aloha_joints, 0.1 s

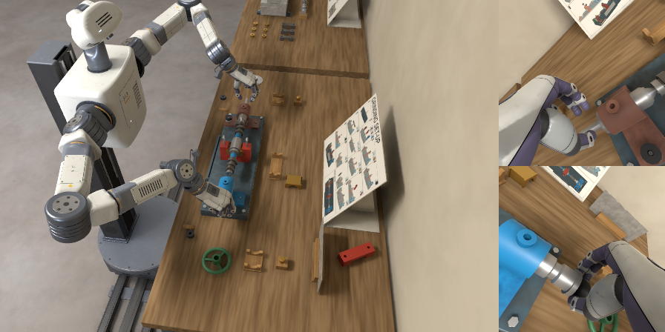R joints 112 73 -121 128 -126 60 -114, 490 -295 93, 0 -1 -100, 100 -1 0, 25, tips 15 26 124, 23 67 125, 7 65 125, -10 41 58, -21 40 53. L joints 113 65 -113 129 60 -69 69, 493 249 137, 0 5 -100, -100 1 0, 30, tips 15 -24 124, 24 -70 125, 6 -69 125, -10 -40 66, -21 -39 59. Torso joints 637. Base. Camera 691 -1041 1145, -10 67 -74, 99 14 0
[1.968, 1.137, -1.968, 2.255, 1.050, -1.211, 1.209, 0.31, 0.015, -0.024, 0.124, 0.024, -0.070, 0.125, 0.006, -0.069, 0.125, -0.010, -0.040, 0.066, -0.021, -0.039, 0.059, 1.958, 1.282, -2.110, 2.233, -2.191, 1.040, -1.988, 0.26, 0.015, 0.026, 0.124, 0.023, 0.067, 0.125, 0.007, 0.065, 0.125, -0.010, 0.041, 0.058, -0.021, 0.040, 0.053, 0.637, 0.000, 0.000, 0.000]

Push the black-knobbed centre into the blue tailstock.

[1.968, 1.139, -1.968, 2.256, 1.050, -1.210, 1.208, 0.32, 0.015, -0.024, 0.124, 0.023, -0.070, 0.125, 0.006, -0.069, 0.125, -0.010, -0.040, 0.066, -0.021, -0.039, 0.059, 1.961, 1.273, -2.107, 2.238, -2.191, 1.049, -1.988, 0.10, 0.016, 0.045, 0.120, 0.022, 0.059, 0.123, 0.006, 0.057, 0.122, -0.010, 0.041, 0.058, -0.021, 0.040, 0.052, 0.637, 0.000, 0.000, 0.000]
